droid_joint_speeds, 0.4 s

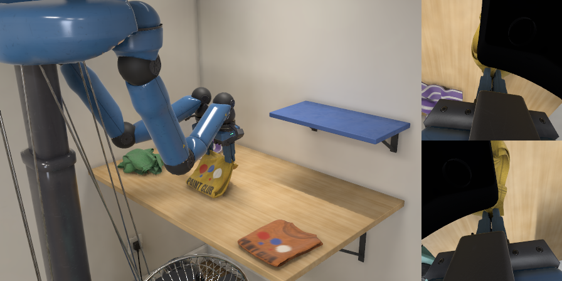R joints -18 19 98 -2 -111 -73, 533 -76 127, 10 0 -99, 99 0 10, 7. L joints -22 20 96 -3 -110 -69, 533 46 128, 10 0 -99, -99 0 -10, 8. Torso joints 670. Base. Camera -617 -1297 815, 62 71 -34, 75 -67 -4

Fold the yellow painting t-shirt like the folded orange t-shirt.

[-0.05, -0.12, 0.33, -0.07, -0.05, 0.02, 0.94, -0.05, -0.13, 0.34, -0.07, -0.05, 0.02, 0.94, 0.000, 0.000, 0.000, 0.000]
